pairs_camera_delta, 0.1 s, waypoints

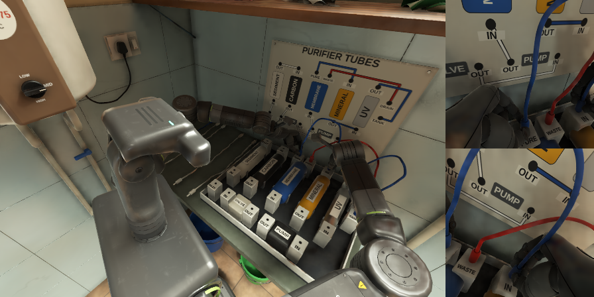R 424 69 776, 0 62 78, 71 -55 43, 0, tips 15 42 122, 25 62 126, 5 48 121, -10 43 56, -22 42 51. L 325 12 850, 48 85 20, -69 51 -52, 0, tips 17 -37 123, 16 -59 125, 6 -45 63, -10 -44 55, -22 -42 50. Base. Camera 1569, 0 -76 -65

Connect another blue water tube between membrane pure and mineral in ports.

R: position x=+1 y=+13 z=+10 rotation rx=-0.7 ry=-0.1 rz=+0.2 thumb thumb_x=+3 thumb_y=+20 thumb_z=-10 index index_x=-4 index_y=-19 index_z=-7 middle middle_x=+0 middle_y=-4 middle_z=-2 ring ring_x=+0 ring_y=+0 ring_z=+0 little little_x=+0 little_y=+0 little_z=+0 | L: position x=-1 y=+13 z=+11 rotation rx=+0.2 ry=-0.9 rz=+0.9 grip=+1 thumb thumb_x=+1 thumb_y=-24 thumb_z=-11 index index_x=+5 index_y=+25 index_z=-12 middle middle_x=+0 middle_y=+0 middle_z=+0 ring ring_x=+0 ring_y=+0 ring_z=+0 little little_x=+0 little_y=+0 little_z=+0 | base forward=+0 left=+1 turn_left=+0.0
